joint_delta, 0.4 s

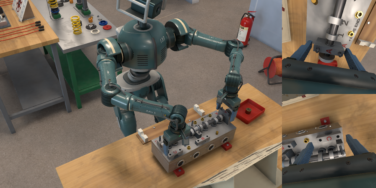R joints 91 25 -94 67 92 -88 41, 576 -157 157, 0 0 -100, 0 -100 0, 90. L joints 85 38 -84 87 86 -92 -41, 520 189 155, 0 0 -100, -100 0 0, 90. Torso joints 418. Base. Camera 1218 -687 1162, -67 37 -64, 50 87 -2

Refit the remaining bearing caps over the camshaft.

L531496520498522460502500
